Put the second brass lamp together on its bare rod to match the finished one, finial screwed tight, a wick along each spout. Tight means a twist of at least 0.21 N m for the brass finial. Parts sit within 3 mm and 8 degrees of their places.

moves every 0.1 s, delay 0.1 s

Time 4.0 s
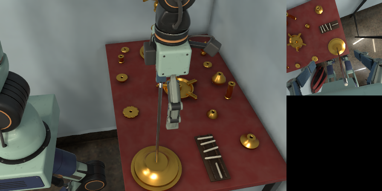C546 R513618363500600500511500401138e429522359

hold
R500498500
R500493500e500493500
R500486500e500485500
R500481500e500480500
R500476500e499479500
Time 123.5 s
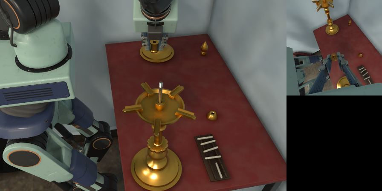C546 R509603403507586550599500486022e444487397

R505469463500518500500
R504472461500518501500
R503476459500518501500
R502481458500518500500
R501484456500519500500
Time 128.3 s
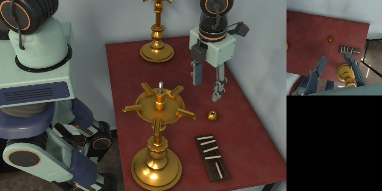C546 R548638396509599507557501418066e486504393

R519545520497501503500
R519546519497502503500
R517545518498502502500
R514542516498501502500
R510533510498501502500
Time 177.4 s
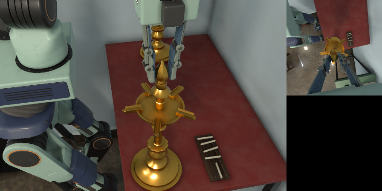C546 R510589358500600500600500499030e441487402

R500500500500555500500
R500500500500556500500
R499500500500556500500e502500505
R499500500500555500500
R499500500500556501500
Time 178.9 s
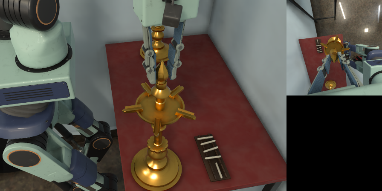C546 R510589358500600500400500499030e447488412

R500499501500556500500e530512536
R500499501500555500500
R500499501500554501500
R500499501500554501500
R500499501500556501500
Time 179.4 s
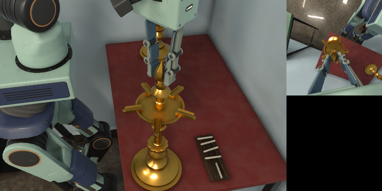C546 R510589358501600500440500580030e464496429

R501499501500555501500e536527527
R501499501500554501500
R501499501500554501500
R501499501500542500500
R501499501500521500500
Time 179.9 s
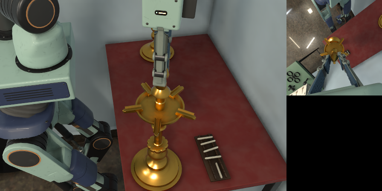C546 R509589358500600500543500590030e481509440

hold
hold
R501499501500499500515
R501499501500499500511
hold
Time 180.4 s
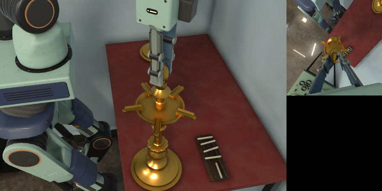C546 R510589358500600500547500588039e482510440

hold
R499500499500496500500
R499500500500478500500
R499500500500459500500e479480490
R499500499500451500500
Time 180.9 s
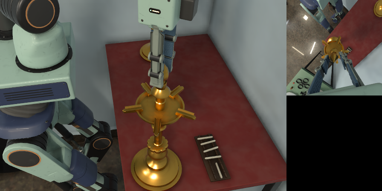C546 R510589358500600500526500597041e477505438

R500500499499449500500
R500500500500448500500
R500500500500449500500
R500500500500449500500
R500500500500448500500
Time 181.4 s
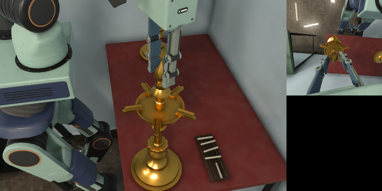C546 R510589358500600500427500569041e460493425

R500500500500449500500e472487471
R500500499500449500500
R500500500500449500500
R500500500500449500500
R500500500501448500500
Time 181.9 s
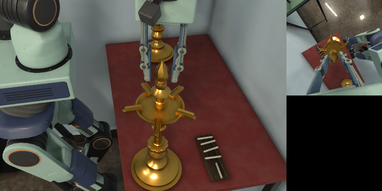C546 R510589358500600499402500479041e445488408

R500500500501449500500
R500500500500449500500
R500500500500449500500
R500500500500449500500
R499500500500450500500
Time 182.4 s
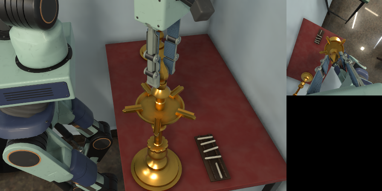C546 R510589357500600500463500407041e441487403

R499500501500449500500
R500500500500448500500
R500500499500447500500
R500500500500448500500
R500500501500449500500
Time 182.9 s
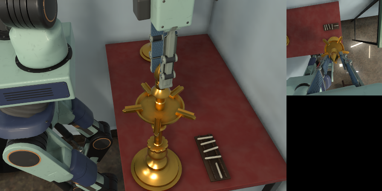C546 R510589358500600500556500417041e441487402

R500500500500453500500
R500500500500471500500
R500499500500490500500
hold
R500500500500500500474
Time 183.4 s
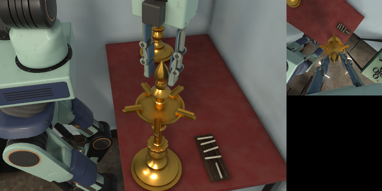C546 R510589358500600500587500451041e441487402

hold
hold
hold
hold
hold
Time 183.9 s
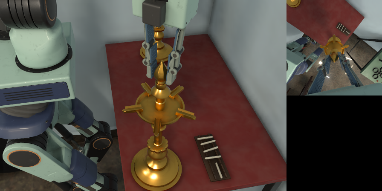C546 R510589358500600500587500451030e441487402

R499500500500504500500
R499500500500523500500
R500500500500544500500e502500504
R500500500500554500500
R500500500500556500500
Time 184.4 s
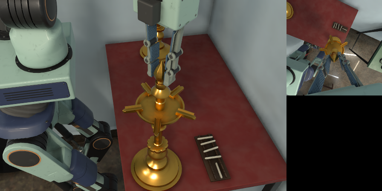C546 R510589358500600500558500418030e441487403

R500500500500556500500
R500500500500555500500
R500500500500554500500
R500500500500554500500e503500506
R500500500500555500500
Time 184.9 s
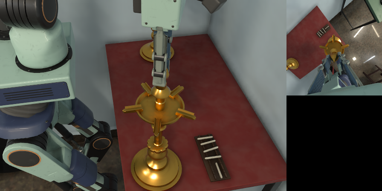C546 R510589358500600500450500414030e442487404

R500500500500556500500
R500500500500556500500e505501509
R500500500500556500500e510502515
R500500500500555500500
R499500500500555500500e521505528
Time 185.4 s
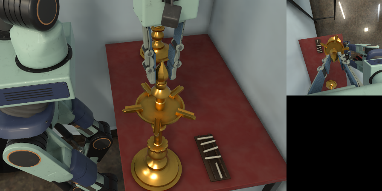C546 R510589358500600500400500501030e446488410

R499500500500555500500
R499500500499554501500
R499500500499555501500
R500500500500556501500e536520535
R499499500500555501500
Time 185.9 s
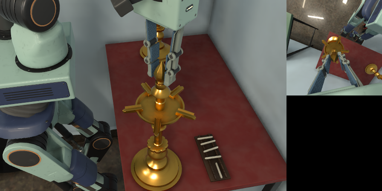C546 R510589358501600500442500581030e462495427

R500499500500554501500
R500499500500555501500
R500499500500556501500
R500499500500556501500
R500499501500554500500e532531516
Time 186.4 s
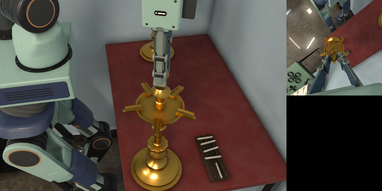C546 R510589357500600500551500586030e480509439

R500499501500554500500
R500499501500551501500
R500499501500531501500
R500499501500511501500
hold
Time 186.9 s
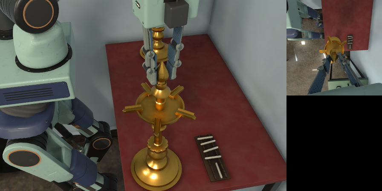C546 R510589357500600500594500533030e491520443

hold
R500499501500500500515
R500499501500499500511
R500500500500499501500
hold
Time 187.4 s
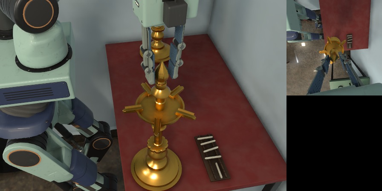C546 R510589358500600501594500534041e491520443

R500500500500488500500
R499500500499468500500
R499500500499454500500e477477494
R500500500500449500500
R500500500500448500500
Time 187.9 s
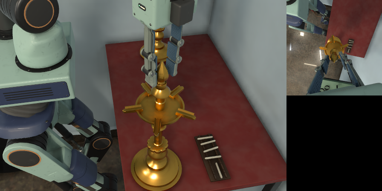C546 R510589358500600500566500575041e482510440

R500499500500448500500
R499500500500448500500
R500500500500448500500e471478481
R500500500500449500500
R500500500500449500500
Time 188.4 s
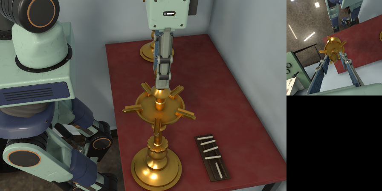C546 R510589358499600500466500594041e466497430

R500500499500449500500
R500500500500449500500
R500500500500449499500
R500500500500450499500
R499500500500449500500e477491470
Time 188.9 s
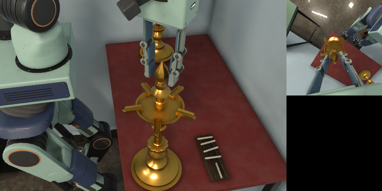C546 R510589358500600500406500534041e449489414

R500500500500449500500
R500500500500448500500
R500500500500449500500e492500488
R500500500500449500500
R500500500500450500500
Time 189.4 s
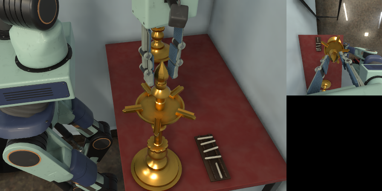C546 R510589358501600500419500441041e442487404

R499500500500450500500
R500500500500449500500
R500500500500448500500
R500500500500448500500
R500500500500461500500
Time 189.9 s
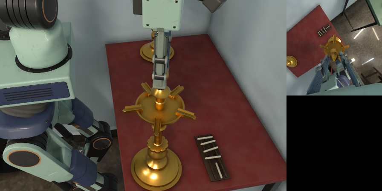C546 R510589358500600500511500401041e441487402

R500500500500480500500
hold
hold
R500499500500501500474
hold
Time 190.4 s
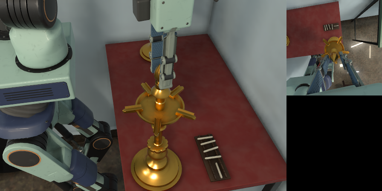C546 R510589358500600501529500404039e441487402

R500500500
hold
hold
hold
R500501500499512500500
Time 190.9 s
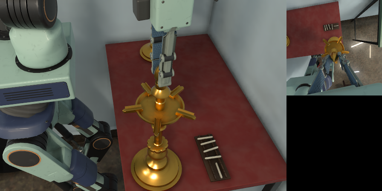C546 R510589358500600501528500404030e441487402

R500501500499533500500e502500504
R500501500500547500500
R500501500500552500500
R500501500500553501500e503500504
R500501500500553501500
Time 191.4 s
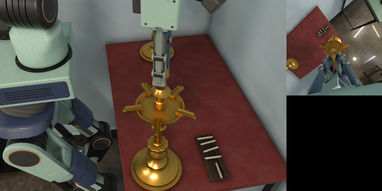C546 R510589358501600500459501409030e442487404

R500501499500552500500
R500501499499551500500
R500502499499553500500
R500502499500553501500
R500502499500552501500e513503517
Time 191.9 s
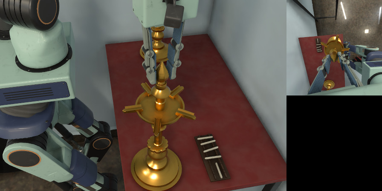C546 R510589358500600500400500495030e444487406

R499502499500552500500
R499502499499552501500
R499502499499552501500
R499502500499552501500
R499502500500552501500
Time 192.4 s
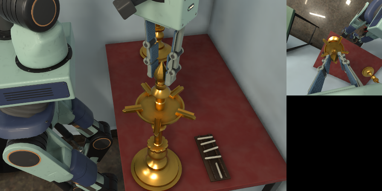C546 R510589358501600500440500580030e457492423

R499502500500553501500
R499502500500553501500
R499502500500552501500
R499502500500552501500
R499502500500553501500
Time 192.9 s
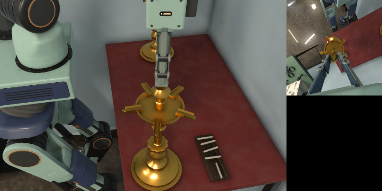C546 R510589358500600500524500597030e474503436

R499502500500553501500e534530518
R499502501500550500500
R500502501500546500500
R500502501500541501500e530533510
R500502501500526501500e525528507
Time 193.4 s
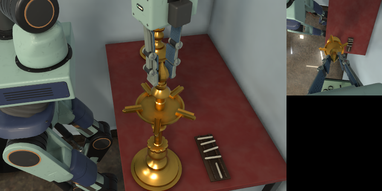C546 R510589357501600500591499541030e489518443

R501502500
hold
R500502500500501500500
R500502500500501500515
R501502500500501500512
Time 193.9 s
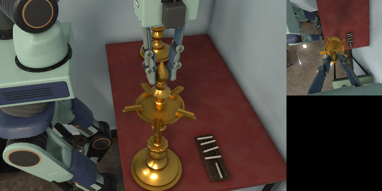C546 R510590357500600500597500526030e492521443

hold
R500500501
R499498501500499500500
R498484503500495500500
R497469507501490500500
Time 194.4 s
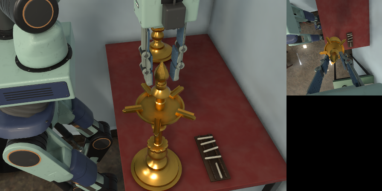C546 R509589358500600500596500526042e491520444

R494469517501481500500
R491479527501474500500e470488518
R490495536500470501500
R490509540500468501500
R491521541500468500500
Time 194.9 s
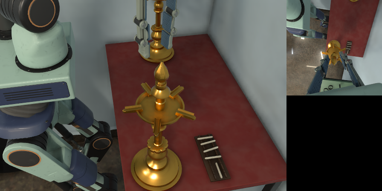C546 R506579371499600500577500564042e475515455

R493529541501469500500
R498533540501471500500e469506523
R503535538500473500518
R508537535500475500500
R514538532500478500500
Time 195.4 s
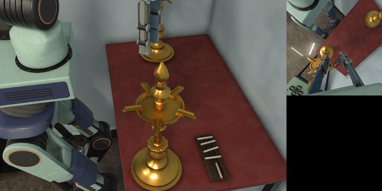C546 R505598395499600500526501597049e458518467

R521538525500480500500e500503503
R527539520501481499500e512503499
R532539513501480499500
R533538507501478499500
R532537500500475499500
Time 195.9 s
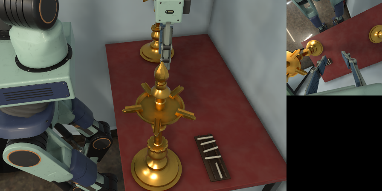C546 R520620404498600500487500599060e466520466

R530536493500471499500
R526532487500469500500
R522530483499468501500
R520529479497468502500
R519528475496469503500
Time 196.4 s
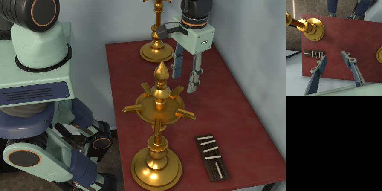C546 R533638397496600497434500575060e485525457

R520528470494469504500
R521528467492469504500
R521529463490470504500
R522528462489472503500
R521528462488473502500
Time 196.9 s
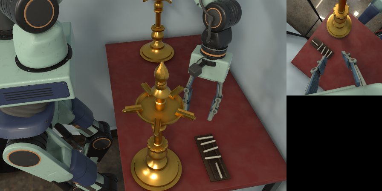C546 R544654379493597479404499527060e500539451

R520527464487475501500
R517524470488478500500
R513520477491482499500
R507513486494488499500
R503508493497493499500
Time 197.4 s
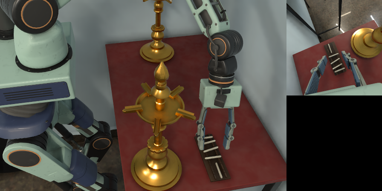C546 R551666365502592462400499492060e507550448

R502504498498496499500
R501503498499497499500
hold
hold
hold
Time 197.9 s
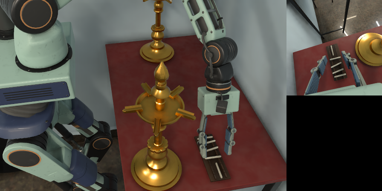C546 R552668364506591460401500486060e507549448

R500509501
R500517501
R501517501
R500512500
R500507500
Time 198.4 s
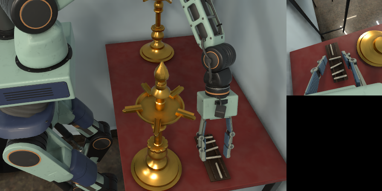C546 R552674364505591460401500486060e509554447

hold
hold
hold
hold
R500500500500500500484
hold
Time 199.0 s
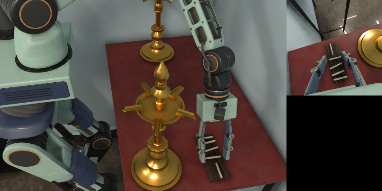C546 R552675364506591460401500486054e509554447

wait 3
R500500500500500500494
hold
hold
R500495499
R500492499
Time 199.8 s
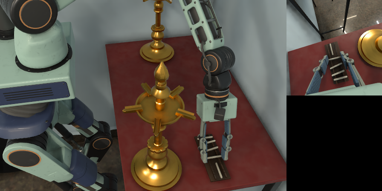C546 R552674364506591459401500486049e509554447

R500498499
R500506500500500500515
R500506500500500500511
hold
hold
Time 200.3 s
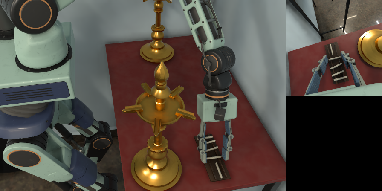C546 R552675364506591460401500486060e509554446

hold
hold
R498483501498495499500
R495467503494489499500
R492462505489482497500
R491469505484479495500
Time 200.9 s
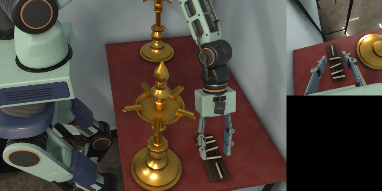C546 R550664365515587454404501471060e503543450

R492473502482485494500
R495478500485496494500
R500489500499509499500e486532536
R502500500514519505500e505529512
R504507498522521507500
